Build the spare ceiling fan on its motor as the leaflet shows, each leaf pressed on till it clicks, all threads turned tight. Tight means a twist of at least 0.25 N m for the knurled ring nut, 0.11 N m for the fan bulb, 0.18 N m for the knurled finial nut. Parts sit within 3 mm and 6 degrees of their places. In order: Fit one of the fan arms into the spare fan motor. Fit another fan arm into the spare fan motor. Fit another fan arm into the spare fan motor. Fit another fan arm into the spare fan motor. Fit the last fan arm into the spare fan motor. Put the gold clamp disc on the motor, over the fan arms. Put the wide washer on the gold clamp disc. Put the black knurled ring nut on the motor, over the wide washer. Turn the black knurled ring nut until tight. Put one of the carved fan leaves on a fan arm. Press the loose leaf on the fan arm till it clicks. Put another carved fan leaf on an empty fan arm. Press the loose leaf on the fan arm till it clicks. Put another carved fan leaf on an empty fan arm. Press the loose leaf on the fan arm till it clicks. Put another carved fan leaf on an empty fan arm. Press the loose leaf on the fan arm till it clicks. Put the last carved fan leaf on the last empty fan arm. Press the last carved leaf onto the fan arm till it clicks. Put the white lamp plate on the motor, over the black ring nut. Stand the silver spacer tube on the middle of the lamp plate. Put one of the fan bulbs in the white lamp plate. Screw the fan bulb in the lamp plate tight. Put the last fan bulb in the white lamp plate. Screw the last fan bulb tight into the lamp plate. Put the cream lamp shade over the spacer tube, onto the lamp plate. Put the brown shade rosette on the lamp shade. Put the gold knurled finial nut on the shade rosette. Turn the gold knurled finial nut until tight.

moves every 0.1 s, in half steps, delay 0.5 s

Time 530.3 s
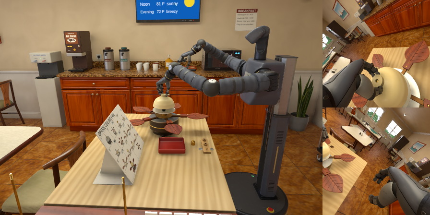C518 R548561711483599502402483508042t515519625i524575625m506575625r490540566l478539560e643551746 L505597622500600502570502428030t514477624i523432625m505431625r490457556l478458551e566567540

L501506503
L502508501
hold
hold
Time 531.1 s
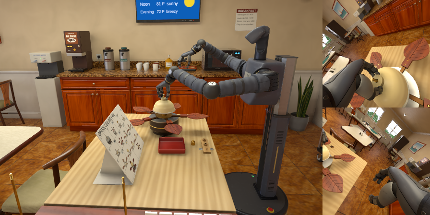C518 R548561711483599502402483508042t515519625i524575625m506575625r490540566l478539560e643551746 L505602622500600502570501428030t514477624i523433625m505431625r490457556l478458551e566570539

Rt500474499i495524498m500473463
Rt500480497i494517496m501487465
Rm501498479
Rm500498491
Rm500499494
hold
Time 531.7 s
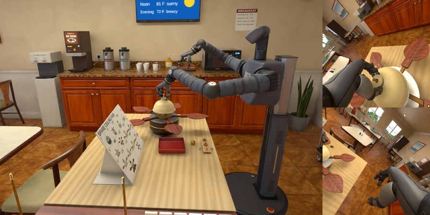C518 R548561711483599502402483508050t515508626i521589628m505558614r490540566l478539560e643551746 L505602622500600502570501428030t514477624i523433625m505431625r490457556l478458551e566570539

Rm500500498
R503504499t500510501i499495501 Lt503478494i499510497m500511496
R510522498499506497500t500516501i499488502 Lt501494499i500503499m500503499
R519544499500512496500t500515497i500488501 Lt500501500i500499500m500499500
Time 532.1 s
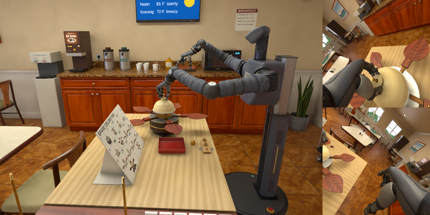C518 R548561711483599502402483508071t515489623i516605624m506544578r490540566l478539560e643551746 L505602622500600502570501428030t514477624i523433625m505431625r490457556l478458551e566570539

R528564499500518496500t500513490i500494499 L502498501t500502500i500498500m500498500
R533576497498520495500t501512483i500498497 L500490500t500503500i500497500m500497500
R535580498498522492500t501507488i500493488 L501468498t500504500i500495500m500496500r500500501
R533576497498522492500t500504492i501489482 L502446488501498503500t501509500i500489500m500490500r500503503l500500503
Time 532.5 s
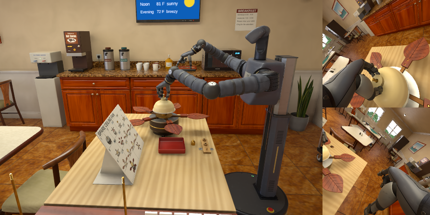C518 R548561711483599502402483508067t515491623i515603625m506544574r490540566l478539560e643551746 L505602622500600502570501428031t514477624i523433625m505431625r490457556l478458551e566570539

R525562495498516495500t499500500i500492490 L513438455501490503500t501507500m501492500r500502506l500501504e505466457
R518544496499510497500t500506498i500498503m500500499r500500499l501500499e509512500 L522438421503484504500t501504500i500494500r500501504l501502506
R511520497499506497500t500501499i500500498m501500500r500500501l501500500 L528446401503480504500r500500503
Rt501503499i501496496m500500499r500500499l500500499 L530452396503478504500r500500502l500500502
